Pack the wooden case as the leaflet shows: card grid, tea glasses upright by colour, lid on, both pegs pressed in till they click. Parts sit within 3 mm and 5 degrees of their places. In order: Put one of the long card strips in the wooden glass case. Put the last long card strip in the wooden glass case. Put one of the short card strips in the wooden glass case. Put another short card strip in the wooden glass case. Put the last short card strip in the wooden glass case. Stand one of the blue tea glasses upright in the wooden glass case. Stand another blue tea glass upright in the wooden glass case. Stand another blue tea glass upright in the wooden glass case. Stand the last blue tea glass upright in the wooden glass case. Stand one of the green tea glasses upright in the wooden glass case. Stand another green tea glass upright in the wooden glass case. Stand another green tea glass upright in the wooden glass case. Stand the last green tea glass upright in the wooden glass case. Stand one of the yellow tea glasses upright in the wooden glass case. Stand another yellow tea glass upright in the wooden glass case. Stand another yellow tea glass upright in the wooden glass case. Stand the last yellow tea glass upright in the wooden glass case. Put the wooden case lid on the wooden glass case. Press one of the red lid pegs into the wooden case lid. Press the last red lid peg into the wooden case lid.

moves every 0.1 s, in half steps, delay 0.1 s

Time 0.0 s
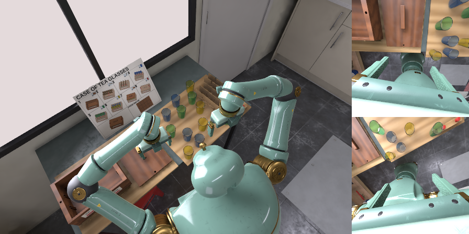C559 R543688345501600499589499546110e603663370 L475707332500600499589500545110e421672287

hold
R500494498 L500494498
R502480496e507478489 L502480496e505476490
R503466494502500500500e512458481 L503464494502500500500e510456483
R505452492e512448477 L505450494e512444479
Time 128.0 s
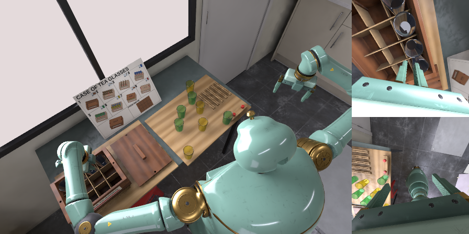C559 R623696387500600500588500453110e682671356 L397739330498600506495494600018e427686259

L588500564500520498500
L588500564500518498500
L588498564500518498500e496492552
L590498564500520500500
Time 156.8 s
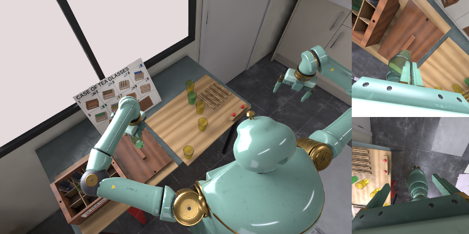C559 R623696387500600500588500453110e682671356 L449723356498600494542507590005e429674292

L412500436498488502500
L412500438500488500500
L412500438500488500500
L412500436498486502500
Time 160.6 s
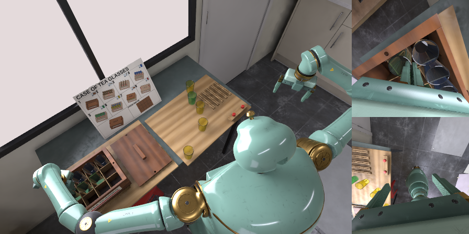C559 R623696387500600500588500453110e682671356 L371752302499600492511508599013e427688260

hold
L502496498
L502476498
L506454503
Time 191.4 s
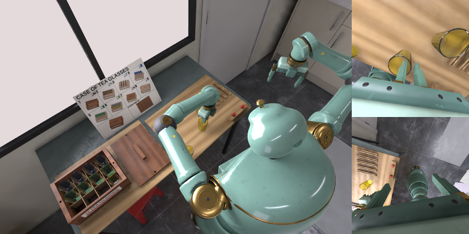C559 R622697406500600500594500466110e684671384 L535754393496600494560507580018e485684347

hold
L500500500500498500482
hold
hold
hold
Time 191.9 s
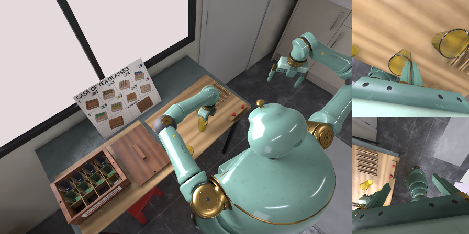C559 R622696406500600500594500466110e684671384 L535754393496600494559507580005e486683347

L500490498
L500470498
L500444500
L500420498
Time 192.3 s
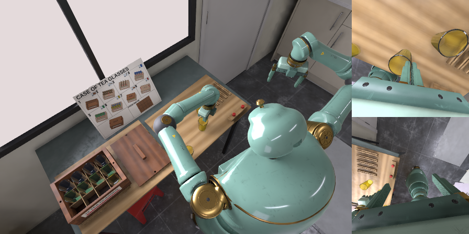C559 R622697406500600500594500466110e684671384 L535752393496600494559507580005e485681347

L497406494
L487400489
L466412476
L440432457
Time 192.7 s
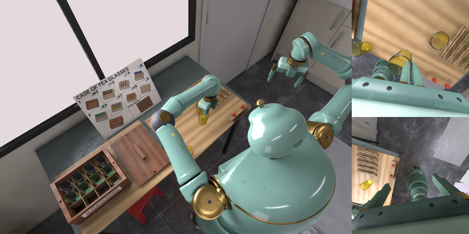C559 R622697406500600500594500466110e684671384 L534732392496600495559507580005e484669344

L421456445e429476444
L414478441
L412492438
L410496438498502502500
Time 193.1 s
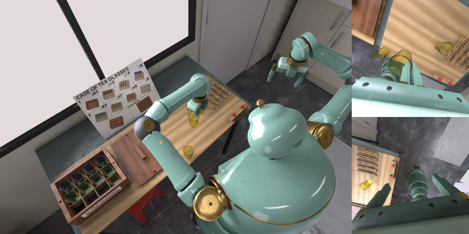C559 R622697406500600500594500466110e684672384 L521722383496600495559506580005e470662332

L410498436
L410500436
L410500438e443522415
L410500438e451520412
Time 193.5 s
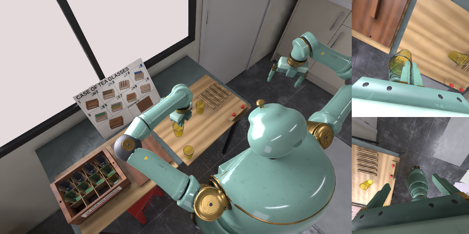C559 R622696406500600500594500466110e684672384 L499722368496600495560507580005e455663314

L410502436e458518407
L410500436
L410500438
L410500438
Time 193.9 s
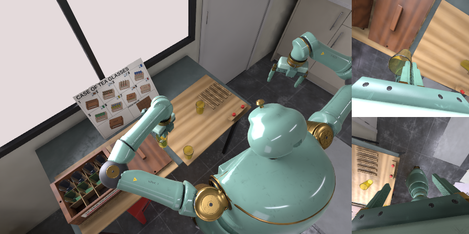C559 R622697406500600500594500466110e684672384 L479722354496600495560507580005e445668294

L410500436
L410500436
L410500438
L408500438
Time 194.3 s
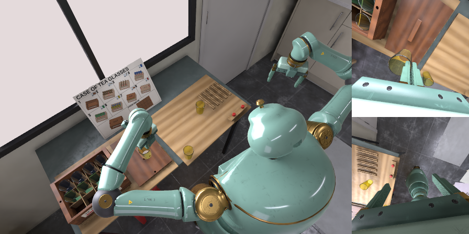C559 R621696406500600500594500466110e684671384 L460721341496600494560507580005e442673274

L408500438
L410500438
L410500438
L408500436498500500500
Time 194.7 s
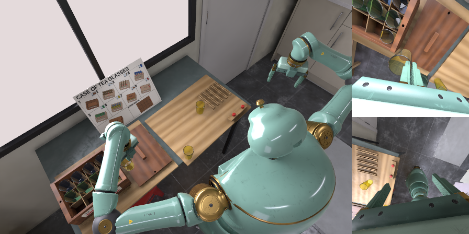C559 R621696406500600500594500466110e684671384 L443721329496600494560507580005e444679259

L410500436
L410500436
L410500438
L408500436
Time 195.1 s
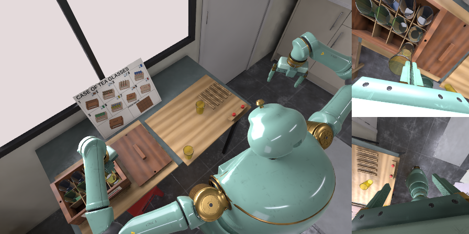C559 R621696406500600500594500466110e684671384 L421721314497600494560507580005e446683251

L410502436
L410502436
L410500438
L412502440
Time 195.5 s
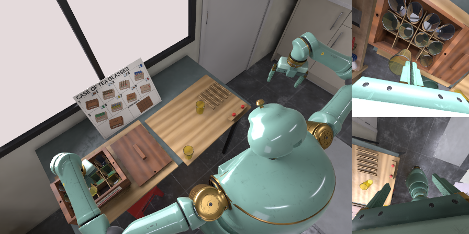C559 R621696406500600500594500466110e684671384 L404721303498600494560506580005e446684248

L427506448
L446510460
L467510474
L485510488
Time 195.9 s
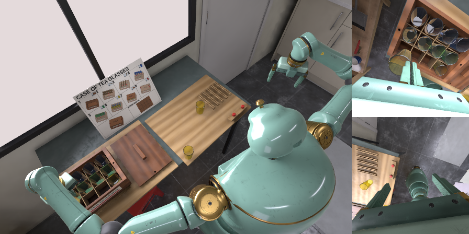C559 R621696406500600500594500466110e684671384 L386723290498600494560506580005e445683252

L496508498
L500506498
hold
hold
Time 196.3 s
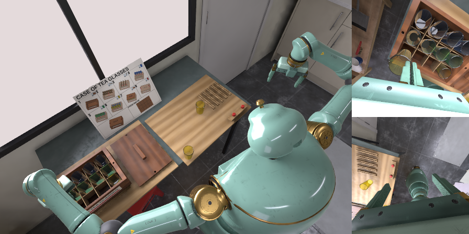C559 R621696406500600500594500466110e684671384 L384725289497600493560507580005e445683253

hold
L504516498500500502500
L507536495
L505554494500500502500
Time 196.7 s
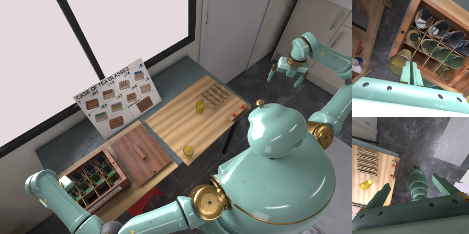C559 R621696406500600500594500466110e684671384 L384728288496600493560508580005e445684252

L502564496
L500568498500500502500
L500568500
L500556500
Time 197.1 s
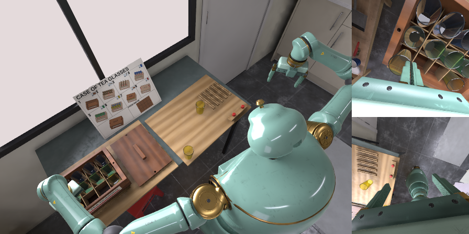C559 R621696406500600500594500466110e684671384 L385742288495600492560509580005e446686249

L500542500
L500526500
L500514500
L502506498
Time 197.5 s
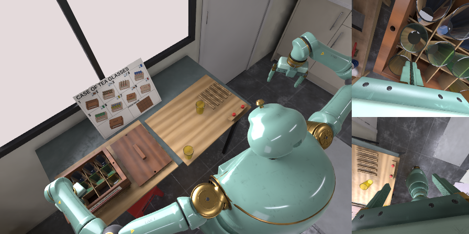C559 R621696406500600500594500466110e684671384 L384751288495600493560509580005e446687250

hold
hold
L500498500
L500498500500500500513
hold
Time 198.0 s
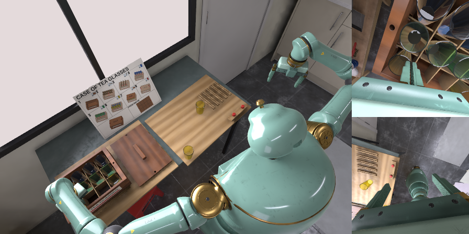C559 R621696406500600500594500466110e684671384 L385752288495600493560509580005e446687249

hold
L500500500
L500496500
L502474500
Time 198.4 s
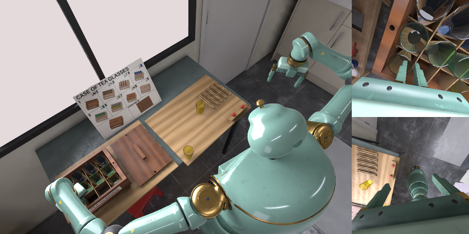C559 R621696406500600500594500466110e684671384 L385752288495600493560509580018e446687250

L508452505
L531448525
L557456546
L572472560500500498500
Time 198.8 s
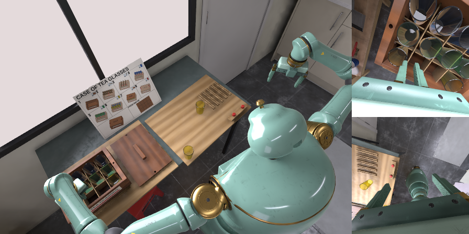C559 R621696406500600500594500466110e684671384 L389742292494600493560509580018e447686248

L579486567
L583496571
L583498571502500496500
L583500569
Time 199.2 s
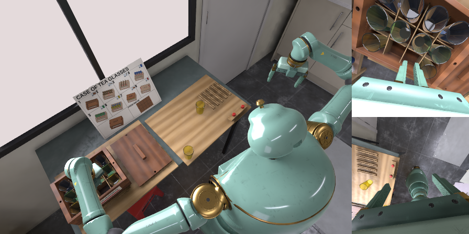C559 R621696406500600500594500466110e684671384 L406739307495600493560509580018e447686247

L585502571502500496500
L583502571502500496500
L583500571502500496500
L583500569502500496500e487492545
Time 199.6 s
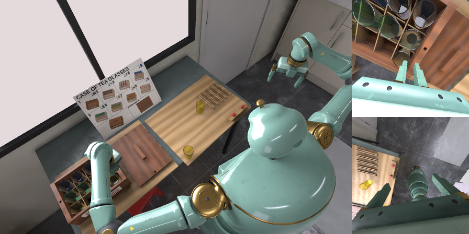C559 R621696406500600500594500466110e684671384 L422740320496600495560507580018e445686253

L585500569504500496500e489488551
L583500571504500496500
L583500571502500496500
L583500571502500496500
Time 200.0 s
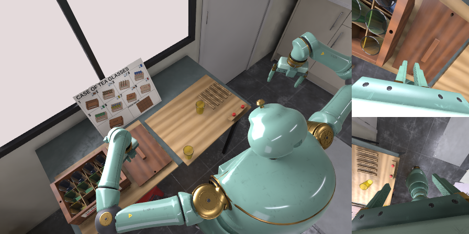C559 R622696406500600500594500466110e684671384 L440740336497600497560504580018e442684264

L581500569
L583500567504500496500
L583500569
L581498569
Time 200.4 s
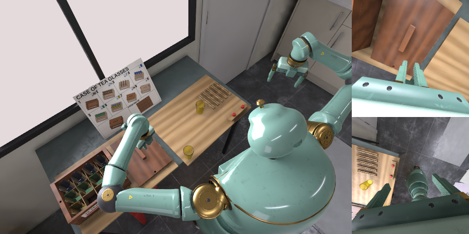C559 R621696406500600500594500466110e684671384 L460740353499600499560501580018e441683281

L581498569502502498500
L581500569504502496500
L581500569504500496500
L581498569504500498500
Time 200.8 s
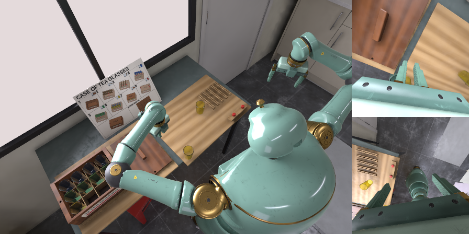C559 R622696406500600500594500466110e684671384 L478740368501600500560499580018e445681300

L581498569504500498500
L581498569504500496500
L581500571
L579500569504500498500
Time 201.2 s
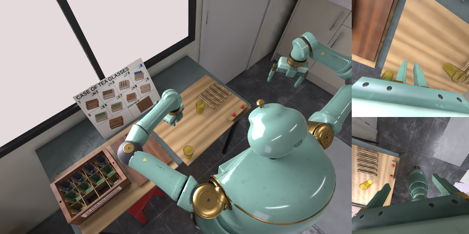C559 R622696406500600500594500466110e684671384 L496740384502600502560497580018e454680319

L579498569504500498500
L581498571504500498500
L581502569504500498500
L577508567
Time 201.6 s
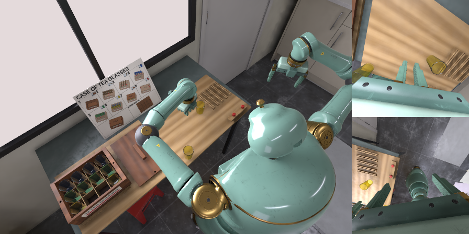C559 R622696406500600500594500466110e684671384 L514740399503600504560495580018e469680336

L570512562
L551520546502500498500
L529526529
L512520515
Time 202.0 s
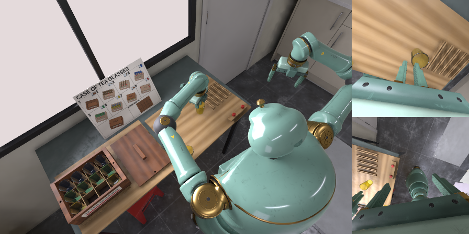C559 R622697406500600500594500466110e684671384 L527743410503600504560495580018e485683347

L502512504
L498506500
L498504500
hold
